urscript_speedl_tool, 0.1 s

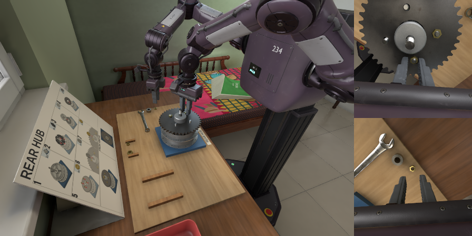R -93 479 766, 0 100 0, 24 0 97, 24. L 44 423 595, 1 100 0, -80 0 60, 18. Base. Camera 552, 1 61 79, 100 -2 0

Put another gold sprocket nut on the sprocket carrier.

speedl(in_tool([0.000, 0.000, 0.000, 0.00, 0.00, 0.00]), a=5) # right
rq_move(199) # right
speedl(in_tool([0.000, 0.000, 0.000, -0.01, 0.00, -1.49]), a=5) # left
rq_move(213) # left
set_base([0.000, 0.000, 0.00])
